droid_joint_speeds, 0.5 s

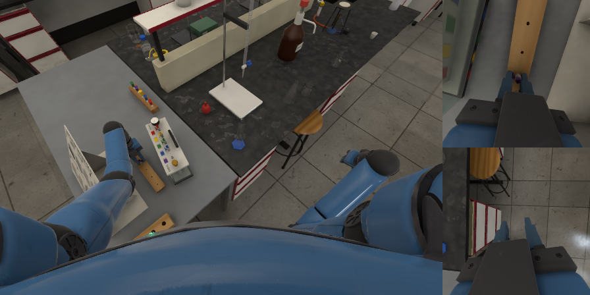R joints 52 -2 125 6 -95 -10, 357 -529 225, 37 -30 -88, -63 -77 0, 36. L joints 23 30 49 4 -93 -165, 515 385 34, -19 -15 -97, -62 78 0, 19. Torso joints 827. Base. Camera 96 -4 885, 48 -3 -88, -6 -100 0

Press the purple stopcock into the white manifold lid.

[0.00, 0.00, 0.00, 0.00, 0.00, 0.00, 0.62, -0.01, -0.22, 0.82, 0.07, -0.47, 0.34, 1.00, 0.000, 0.000, 0.000, 0.000]
